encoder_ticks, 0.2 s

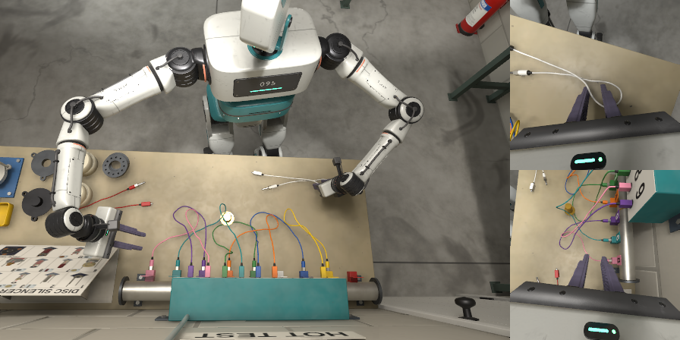R joints 88 70 -80 68 110 -89 -72, 509 -454 222, 15 40 -90, 94 -33 1, 30. L joints 75 48 -96 97 93 -82 -118, 384 227 24, -29 -7 -96, -24 97 1, 29. Torso joints 355. Base. Camera 654 -210 1214, -30 15 -94, 19 98 9
3050,2847,1135,2827,3305,1038,1233,30,2897,2590,952,3152,3103,1118,711,29,355,0,0,2048

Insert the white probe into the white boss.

3050,2848,1135,2827,3305,1038,1233,30,2904,2594,956,3159,3108,1110,715,29,356,0,0,2048
